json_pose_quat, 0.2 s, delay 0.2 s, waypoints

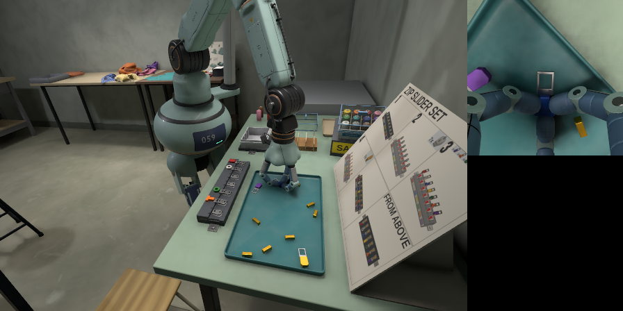R 455 12 3, -1 -1 -100, 60 80 -1, 11, tips 0 -13 133, 11 7 133, -12 7 133. Base. Camera 878 -403 433, -75 46 -48, 56 82 -8
{"arm": {"position": [0.455, 0.012, 0.003], "rotation": [0.002, -0.317, -0.948, 0.006], "gripper": 0.011, "thumb": [0.000, -0.013, 0.133], "index": [0.011, 0.007, 0.133], "middle": [-0.012, 0.007, 0.133]}, "base": [0.000, 0.000, 0.000]}

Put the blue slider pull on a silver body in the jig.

{"arm": {"position": [0.454, 0.013, 0.007], "rotation": [0.000, -0.321, -0.947, 0.006], "gripper": 0.000, "thumb": [0.000, -0.012, 0.131], "index": [0.008, 0.005, 0.130], "middle": [-0.009, 0.005, 0.130]}, "base": [0.000, 0.000, -0.001]}
